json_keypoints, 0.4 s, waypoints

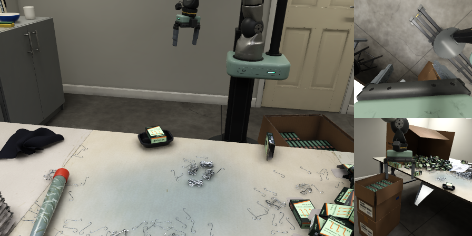R 305 -318 968, 0 -10 -99, -74 67 -7, 110. Base. Camera 1712 -172 1269, -89 -11 -44, -13 99 3
{"arm": {"points": [304.7, -305.7, 1086.8, 353.4, -361.6, 972.2, 257.0, -274.8, 962.8]}, "base": [0.0, 0.0, 0.000]}

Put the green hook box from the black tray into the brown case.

{"arm": {"points": [304.8, -307.6, 1086.2, 353.4, -363.3, 971.5, 257.1, -276.4, 962.2]}, "base": [1.0, -85.7, 0.000]}
